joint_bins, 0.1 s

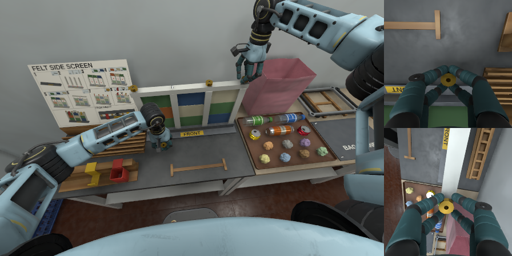R joints 109 36 -107 63 -74 92 -166, 587 -275 327, 0 0 -100, 98 19 0, 12, tips 19 -14 131, 19 14 131, -19 14 131, -19 -14 131. L joints 55 31 -75 98 -121 89 154, 445 92 85, 1 0 -100, -1 100 0, 0, tips 19 8 130, 19 -7 130, -19 -7 130, -19 8 130. Torso joints 750. Base. Head -6 55. Camera 127 -8 659, 57 -6 -82, -11 -99 0

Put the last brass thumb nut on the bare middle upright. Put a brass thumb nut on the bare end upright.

128 128 128 128 128 128 128 28 128 128 128 128 128 128 128 128 128 128 128 128 134 125 132 133 131 136 134 0 128 128 128 128 128 128 128 128 128 128 128 128 128 128 128 128 128 128
